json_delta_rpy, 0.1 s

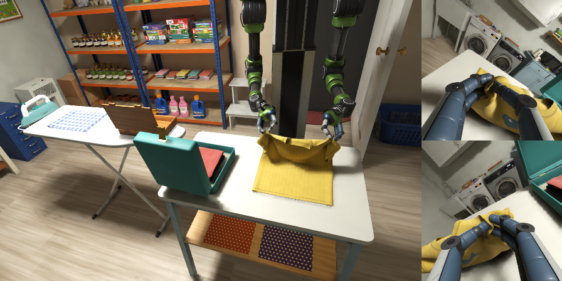R 519 -142 163, 96 -1 -27, -13 -89 -44, 0, tips 0 -11 144, 12 3 145, -12 3 145. L 554 138 160, 95 -14 -28, 1 -88 47, 0, tips 0 4 144, 12 -8 146, -12 -7 146. Base. Camera 1514 -123 846, -78 -23 -58, -20 97 -12

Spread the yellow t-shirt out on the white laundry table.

{"right": {"position": {"x": -9.3, "y": 2.0, "z": -9.2}, "rotation": {"roll": -0.1, "pitch": 1.5, "yaw": 1.1}}, "left": {"position": {"x": -10.3, "y": 1.2, "z": -8.8}, "rotation": {"roll": 0.1, "pitch": 1.5, "yaw": 0.0}}}
